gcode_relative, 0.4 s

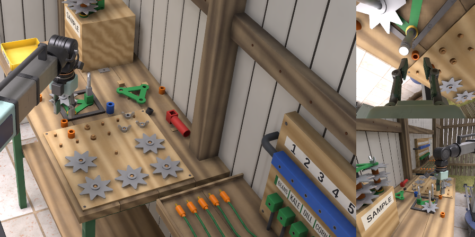R 547 -457 31, 0 0 -100, -73 -68 -1, 36. Base. Camera -866 -1 1184, 67 -41 -62, -46 -88 10

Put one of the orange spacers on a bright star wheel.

G91 G1 X-0.1 Y0.5 Z-22.4
